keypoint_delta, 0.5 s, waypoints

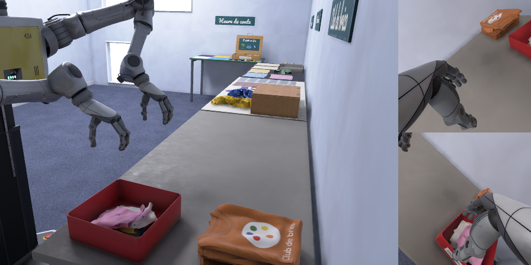R -274 372 944, 0 100 0, 99 0 -11, 79, tips 11 3 134, 25 98 135, 6 99 136, -12 99 132. L -166 372 1222, 0 100 0, -93 0 36, 79, tips 11 -3 134, 25 -98 136, 6 -99 135, -11 -99 131. Base. Camera 586, 1 33 94, 100 -3 0

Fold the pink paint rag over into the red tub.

done
